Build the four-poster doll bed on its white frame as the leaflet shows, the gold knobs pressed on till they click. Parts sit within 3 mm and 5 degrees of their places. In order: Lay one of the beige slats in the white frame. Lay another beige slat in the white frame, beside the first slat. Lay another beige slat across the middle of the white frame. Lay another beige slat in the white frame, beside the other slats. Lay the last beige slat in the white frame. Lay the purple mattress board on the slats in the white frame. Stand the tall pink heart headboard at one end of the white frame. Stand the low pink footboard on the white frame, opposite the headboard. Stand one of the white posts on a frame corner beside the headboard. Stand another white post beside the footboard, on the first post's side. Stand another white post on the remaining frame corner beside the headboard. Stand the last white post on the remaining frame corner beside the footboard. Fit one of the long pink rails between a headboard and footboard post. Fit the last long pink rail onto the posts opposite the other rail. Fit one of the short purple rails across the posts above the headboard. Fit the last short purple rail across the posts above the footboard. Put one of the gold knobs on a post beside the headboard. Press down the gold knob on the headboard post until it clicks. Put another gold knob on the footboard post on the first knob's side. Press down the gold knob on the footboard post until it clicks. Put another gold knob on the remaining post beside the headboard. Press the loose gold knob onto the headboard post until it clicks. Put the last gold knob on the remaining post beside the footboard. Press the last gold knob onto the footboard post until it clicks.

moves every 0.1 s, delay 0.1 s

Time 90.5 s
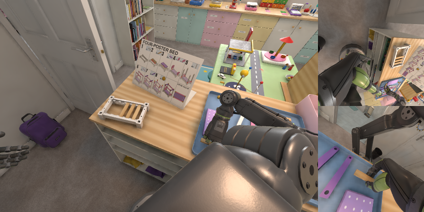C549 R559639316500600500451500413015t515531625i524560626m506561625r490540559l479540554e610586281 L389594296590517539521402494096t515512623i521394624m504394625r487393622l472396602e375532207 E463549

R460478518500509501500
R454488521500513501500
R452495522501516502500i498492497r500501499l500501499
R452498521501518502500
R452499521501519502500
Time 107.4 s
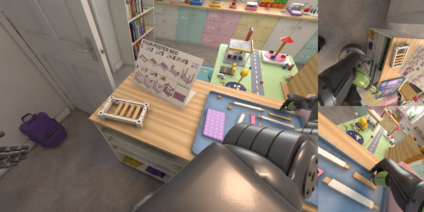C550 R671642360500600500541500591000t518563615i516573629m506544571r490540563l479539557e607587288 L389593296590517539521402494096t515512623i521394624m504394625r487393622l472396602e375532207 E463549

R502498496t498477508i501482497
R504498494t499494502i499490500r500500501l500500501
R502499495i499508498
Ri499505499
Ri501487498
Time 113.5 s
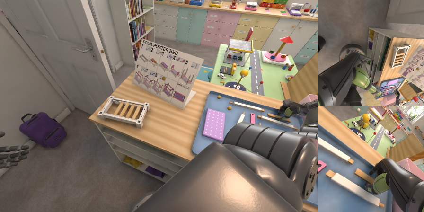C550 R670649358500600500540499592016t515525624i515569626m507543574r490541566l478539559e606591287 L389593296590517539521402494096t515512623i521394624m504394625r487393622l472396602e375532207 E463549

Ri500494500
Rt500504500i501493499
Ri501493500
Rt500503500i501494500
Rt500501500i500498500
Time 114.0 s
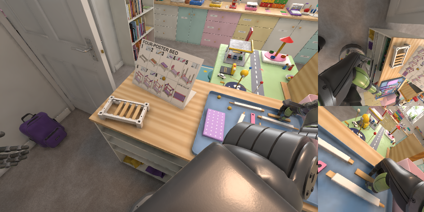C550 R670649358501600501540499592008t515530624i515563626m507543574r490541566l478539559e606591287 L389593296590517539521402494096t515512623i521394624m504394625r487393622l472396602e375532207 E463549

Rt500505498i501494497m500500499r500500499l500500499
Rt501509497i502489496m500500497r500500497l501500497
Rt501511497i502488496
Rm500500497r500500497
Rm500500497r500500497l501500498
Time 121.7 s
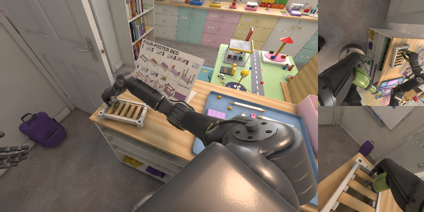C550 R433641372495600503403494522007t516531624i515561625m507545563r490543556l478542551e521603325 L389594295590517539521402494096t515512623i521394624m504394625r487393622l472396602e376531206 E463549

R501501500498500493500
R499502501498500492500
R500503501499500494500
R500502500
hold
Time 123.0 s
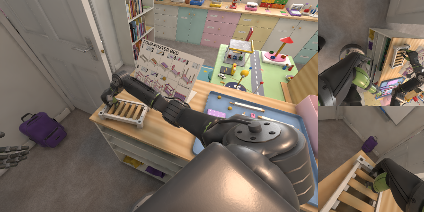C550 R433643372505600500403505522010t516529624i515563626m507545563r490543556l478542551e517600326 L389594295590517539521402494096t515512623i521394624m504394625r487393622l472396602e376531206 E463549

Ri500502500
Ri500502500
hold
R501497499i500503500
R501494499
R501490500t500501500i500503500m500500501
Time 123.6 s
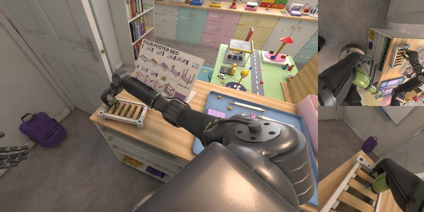C550 R433642372505600500402505522012t516528624i515565625m507545563r490543556l478542551e517600326 L389594295590517539521402494096t515512623i521394624m504394625r487393622l472396602e376531206 E463549

R501487500t500501500i500501500m500499503r500498502l500499502
R506485498t499500500m500499506r500499503l500499503
R516486495m500500506r500498507l501498506
R526492493m500500504l501499503
R532499492
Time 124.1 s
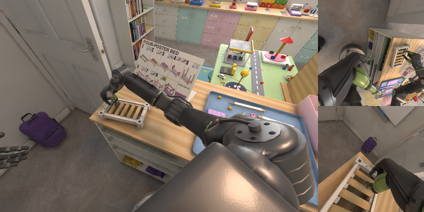C550 R436636371505600500402504522012t515528624i515567625m507544568r490541559l478541554e520600327 L390594295590517539521402494096t515512623i521394624m504394625r487393622l472396602e376531206 E463549

R527504493m499500502r500500502l500500502
R514506497r500500502
R503505499m500500502r500500502
Rm500500502r500500502l500500502
Rm500500502r500500502
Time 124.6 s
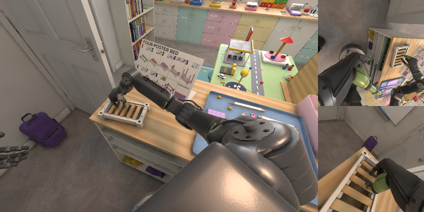C550 R446638368505600500402504522012t515528624i515567625m506544571r490540564l478540558e529604326 L389594295590517539521402494096t515512623i521394624m504394625r487393622l472396602e376531206 E463549

Rm500500502
R502499500m500500502l501499501
R502497500m500500502
R501492500
R501486500
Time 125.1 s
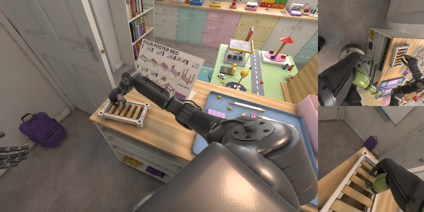C550 R446638369505600500402505522012t515528624i515567625m506543574r490540566l479539559e530604326 L389594295590517539521402494096t515512623i521394624m504394625r487393622l472396602e376531206 E463549

R501482500
R501482499
R501486499
R501491500
R501495500
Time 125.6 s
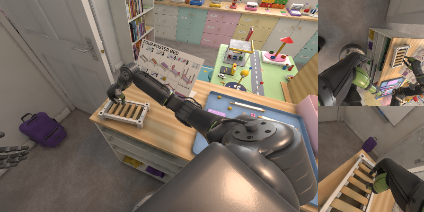C550 R446630368505600500402505522012t515528624i515567625m506543574r490540566l479539560e529602328 L389594295590517539521402494096t515512623i521394624m504394625r487393622l472396602e376531206 E463549

hold
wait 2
Rt500497501i499503501m500500501
Rt499483502i499518500m499503510r500499505l500500501
Rt499461498i500537495m498527534r498509529l500500515
Rt500447487i502553485m496565539r496544547l497520540
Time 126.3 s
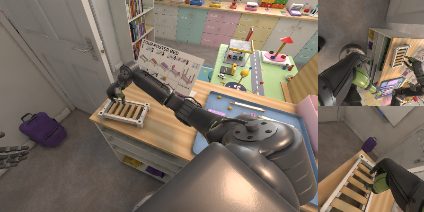C550 R446629368505600500402505522027t515519626i515577626m506545580r490539569l479539560e529602328 L389594295590517539521402494096t515512623i521394624m504394625r487393622l472396602e376531206 E463549

Rt499455483i505542484m498579522r494581535l492562539
Rt500471483i504523488m500559502r498581510l490584509
Rt500488490i504511492m501527493r502546494l492567486
Rt501495495m501511495r503515493l498531480
Rr502507496l500508491
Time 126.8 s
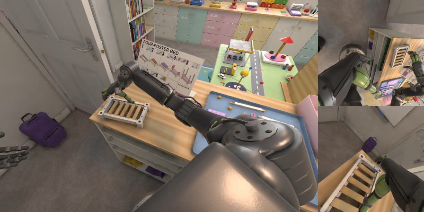C550 R446629369505600500402505522096t514465607i520627609m504625610r487625608l469621589e529602328 L389594295590517539521402494096t515512623i521394624m504394625r487393622l472396602e376531206 E463549

R506499499t501507507i501490509m500491509r501492508l503489510
R513500497t500512510m500489510r500492508l503489511
R523500496i500488510m500488510r500488509l502488510
R533501494t500509506i500486509m500487508r500488508l500489508
R542501493500501500500t500506503i500486508m500487507r500488507l500485509
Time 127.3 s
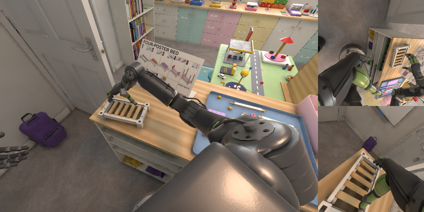C550 R453630367505600500402504522096t515475616i521618617m504618619r488617615l472610599e534603328 L389594295590517539521402494096t515512623i521394624m504394625r487393622l472396602e376531206 E463549

R548501492t500504502i500485507m500487505r500488505e541509490
R551501491499502501500t500504501i500486503m500488502r500487502l500491504
R551502491t500505503i500489501m500489500r500488500l500493503
R551502491500502500500t500508504i500488500m500488500r500488500
R551502491500502500500t500507504i500495500m500489500r500495500
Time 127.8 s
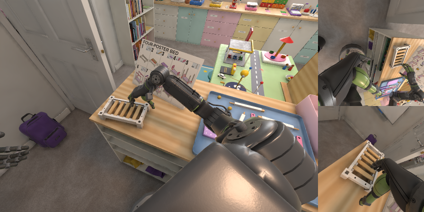C550 R479631363503600500403503524096t515483620i521596625m504598625r488597621l472593608e558607322 L389594295590517539521402494096t515512623i521394624m504394625r487393622l472396602e376531206 E463549

R551501491499502500500t500511503i500494500m500494500r500494500
R551501491499502500500t500511502m500496500
R550502491500502501500t500509501e543490475
R551502490500502501500t500506501m500499500e539490471
R551502490499502500500t500508501i500495500m500497500e535489470
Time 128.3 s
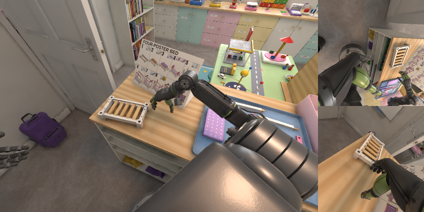C550 R506632358502600501404502529076t515497624i521589625m504589625r488590621l472591609e584602310 L389594295590517539521402494096t515512623i521394624m504394625r487393622l472396602e375531207 E463549

R551501491499502500500t500504500i500499500m500500501e530491468
R550502491500502500500i500501500e524495465
R550502490500502500500t500501499m500501500e519498463
R550502490499502500500t500501500i500501500e514499464
R551502490499502500500t500511500i500494500m500497499e511500466
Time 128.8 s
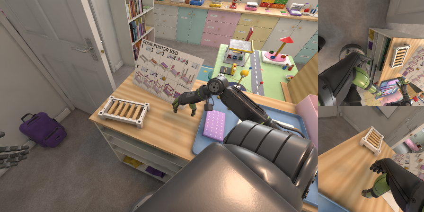C550 R534633353501600501405500532070t515503624i521588625m504588626r488590621l472591609e599599291 L389594295590517539521402494096t515512623i521394624m504394625r487393622l472396602e375532207 E463549

R551503491500502500500t500502500i500500501m500501500
R551503491500502500500i500501500m500501500
R551503490
R551504490499501500500
R547506491499501500500
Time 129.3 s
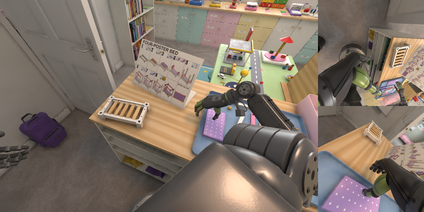C550 R562634348500600501406499535067t515506624i521588625m504588625r488590621l472591609e604598273 L389593296590517539521402494096t515512623i521394624m504394625r487393622l472396602e375532207 E463549

R540508492
R530510494
R518513496
R509510498
R503504499
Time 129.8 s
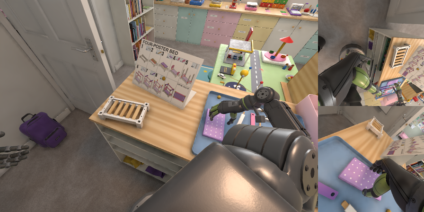C550 R578640345500600500407499536068t515505624i521588625m504589625r488590621l472591609e604598266 L389593296590517539521402494096t515512623i521394624m504394625r487393622l472396602e375532207 E463549

hold
hold
R499499499
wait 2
R499499499
R498499499
hold
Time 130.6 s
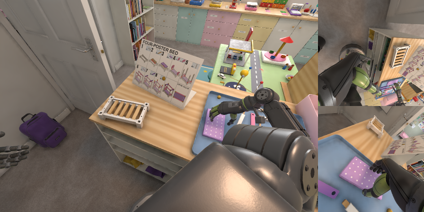C550 R578640345500600500407500536068t515505624i521588625m504589625r488590621l472591609e604598266 L389593296590517539521402494096t515512623i521394624m504394625r487393622l472396602e375532207 E463549

hold
hold
R500501502
R500504504500501500500
R500504503
R500503500
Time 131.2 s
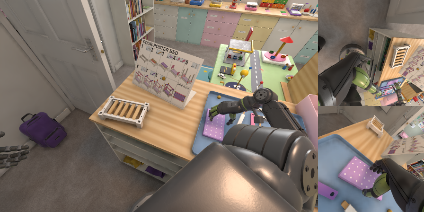C550 R578642346500600500407500537068t515505624i521588625m504589625r488590621l472591609e604598267 L389593296590517539521402494096t515512623i521394624m504394625r487393622l472396602e375532207 E463549

R500505499
R500508499
R500507499
R500505499
hold
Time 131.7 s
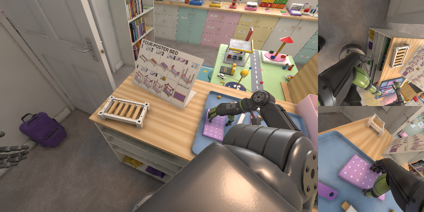C550 R578645346500600500407500537068t515505624i521588625m504589625r488590621l472591609e603599267 L389593296590517539521402494096t515512623i521394624m504394625r487393622l472396602e375532207 E463549

hold
R500501500
R500501499
R502501497
R504501494
R505501493
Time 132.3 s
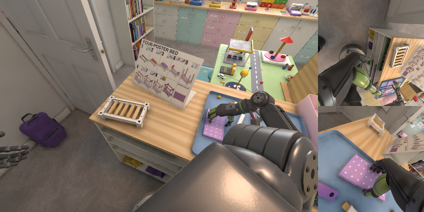C550 R579646346500600501407499537068t515505624i521588625m504589625r488590621l472591609e603600266 L389593296590517539521402494096t515512623i521394624m504394625r487393622l472396602e375532207 E463549

R505500493
R504497495m500498501
R502494498t500494500i500506500m500504501r500505500l500505498
R497489500t500483498i500517499m500517500r500513500l501510495
R493487501t500479497i500521497m500521498r500518498l500516492
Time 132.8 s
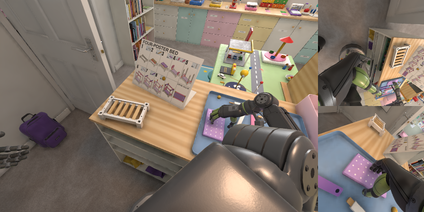C549 R580645344500600501407500537070t515504624i521589625m504589626r488590621l472592608e603599264 L389593296590517539521402494096t515512623i521394624m504394625r487393622l472396602e375532207 E463549

R490492502m500516497
R490497502r500510498
R494499501m500502499
Rl500501499
hold
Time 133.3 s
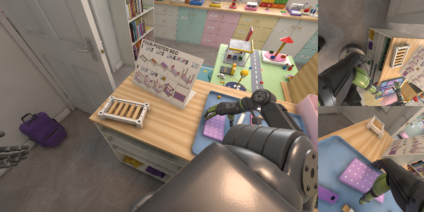C550 R576642345500600500407500537096t515483621i521610622m504611623r488611619l472608600e603599266 L389593296590517539521402494096t515512623i521394624m504394625r487393622l472396602e375532207 E463549

hold
hold
R502498501t500508503i500492503m500494502r500494502l500495504
R504496503t500515503i500486503m500488502r500488502l500490506
R505496503m500488502r500488502
R505497502i500489501m500489501r500488501l500494504
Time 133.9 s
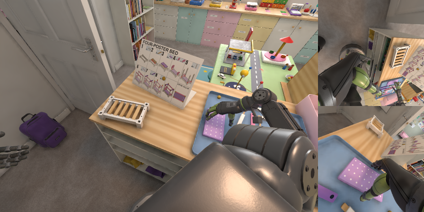C550 R577641346500600500407500537092t515493624i521599625m504602625r488603621l472601604e604598266 L389593296590517539521402494096t515512623i521394624m504394625r487393622l472396602e375532207 E463549

Rt500505500i500496500m500495500r500494500
Rt500504500i500496500m500495500r500495500l501497502
Rt500504500i500496500m500495500r500495500l501495502
Rt500504500i500496500m500495500r500495500l500496502
R500499500t500504500m500495500r500496500l500498501
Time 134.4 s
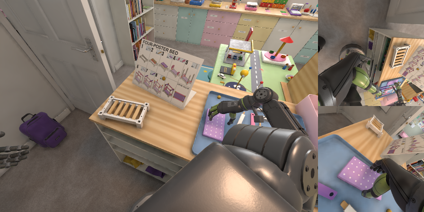C550 R578640346500600500407500537074t515502624i521590626m504592625r488592622l473594607e604598267 L389593296590517539521402494096t515512623i521394624m504394625r487393622l472396602e375532207 E463549

Rt500507500i500497500m500499500l500497501
Rt500501500i500501500
Rt500509500i500495500m500497500
Rt500498500i500501500m500499500
Rm500499500
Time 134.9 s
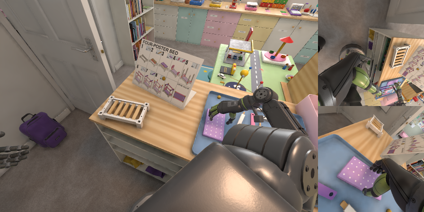C550 R578640346500600500407500537063t515509625i521587626m504588625r488589622l472590609e604598267 L389593296590517539521402494096t515512623i521394624m504394625r487393622l472396602e375532207 E463549

Ri500502500
hold
hold
R500503499
R500506499
R500508499
